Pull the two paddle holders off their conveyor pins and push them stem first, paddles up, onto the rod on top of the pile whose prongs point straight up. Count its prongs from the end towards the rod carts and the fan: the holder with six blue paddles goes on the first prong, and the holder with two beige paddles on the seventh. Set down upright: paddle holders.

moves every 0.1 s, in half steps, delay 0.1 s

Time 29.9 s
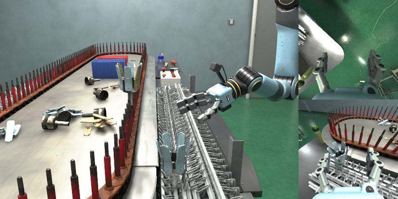C516 R527568448412536467465499594096e633568518 L608563332500600500569500428104e663529385

R456470610497536516500
R455472612497536516500
R455472612497536516500
R454470614498534514500
R452476607498528512500
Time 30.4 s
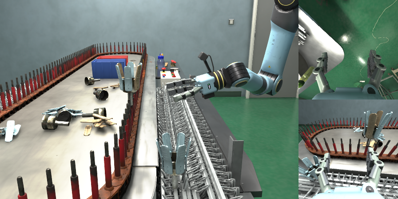C516 R516560476403524493493499600096e624566535 L608563332500600500569500428104e663529385

R451480598499520510500
R454484580500514506500
R463488560
R476492537
R490496518
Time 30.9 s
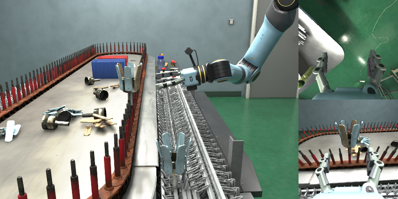C516 R505556496402519505505499600096e608558555 L608563333500600500569500428104e663529385

hold
hold
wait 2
R500500500
hold
R500500500
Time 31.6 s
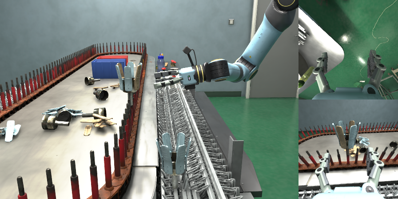C516 R505556497402519506506499600096e606556558 L608563332500600500569500428104e663529385

hold
R500500500
hold
R497500501
R480502502
R460502502
R437504501
R424508504
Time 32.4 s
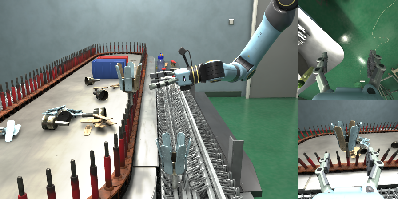C516 R499557497402519506506499600096e603555557 L608563333500600500569500428104e663529385

R421512505
R427512505
R443510503498498499500
R460508502498498499464
R479502502
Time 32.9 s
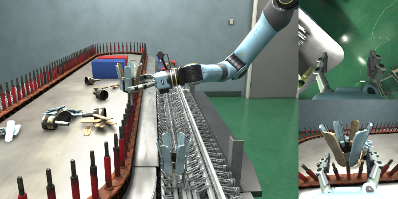C516 R481560498402519505505500600096e593553552 L608563332500600500569500428104e663529385

R491500501
hold
R500500500
hold
hold
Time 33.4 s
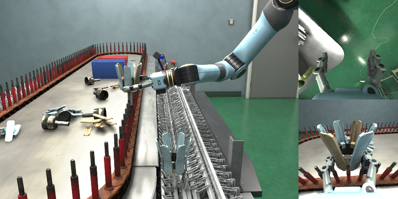C516 R478560498402519505505500600069e591552551 L608563332500600500569500428104e663529385

hold
hold
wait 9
R502482501
R502462501
R502438501
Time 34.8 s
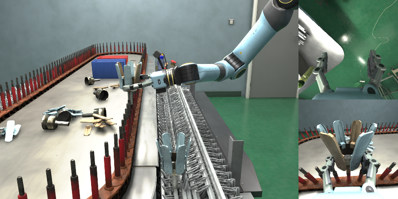C516 R479558498402519505505500600068e591552551 L608563332500600500569500428104e663529385

R509428499
R536444490502494501500
R569474481502490501500
R588504479499486502500
R593524478499484502500
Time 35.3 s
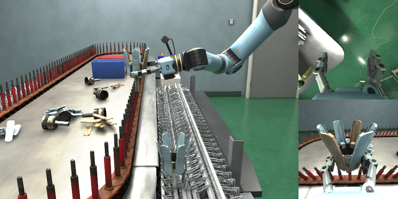C516 R488547495402519500500499600068e589548558 L608563332500600500569500428104e663529385

R586546479500484500500
R577562480500484500500
R564578484500484500500
R552588489500484500500
R538596493498484499500
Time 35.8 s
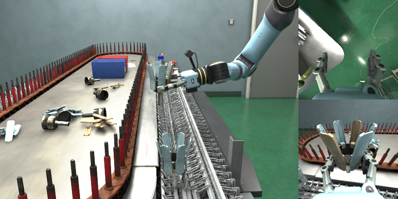C516 R508561491403519487487499599068e607553563 L608563332500600500569500428104e663529385

R526598498501486498500
R517592499501488498500
R513582500501490498500
R510564501500492500500
R508544500500494500500
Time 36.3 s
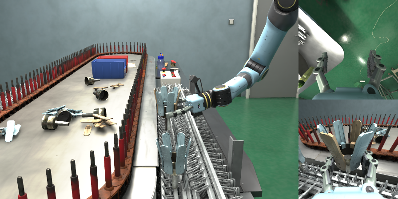C516 R513584490405519477476500597068e619557561 L608563332500600500569500428104e663529385

R504522501
hold
R500500500
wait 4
R500496500
hold
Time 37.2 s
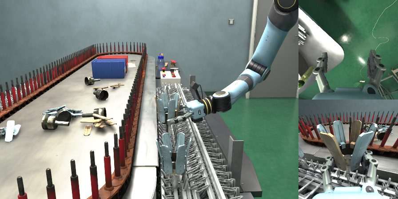C516 R514589490405519475474500597068e621558560 L608563332500600500569500428104e663529385

hold
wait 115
R504500499
R507504498502500501500
R507506498
R506508500
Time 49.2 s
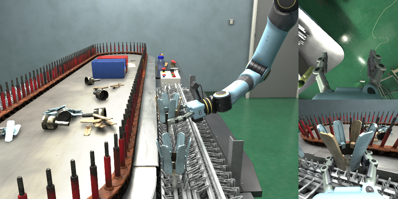C516 R514589490405519475474499597068e622559560 L608563332500600500569500428104e663529385

R504510499
R502510501
R500510500
R500510500
R500510500
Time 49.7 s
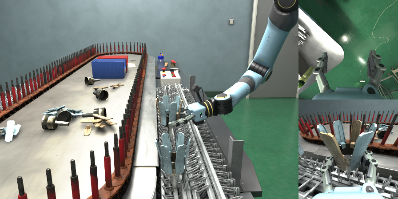C516 R515592490405519475474499597068e623559558 L608563332500600500569500428104e663529385

R502510501
R502510501
R502510501
R500508500
R500510500
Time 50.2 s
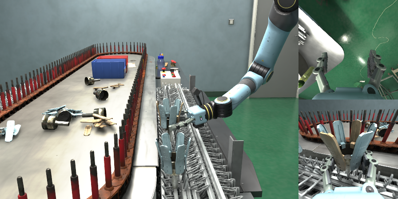C516 R515594490405519475474499597068e623560557 L608563332500600500569500428104e663529385

R500510500
R500510500
R500508500
R500508500
R502510501
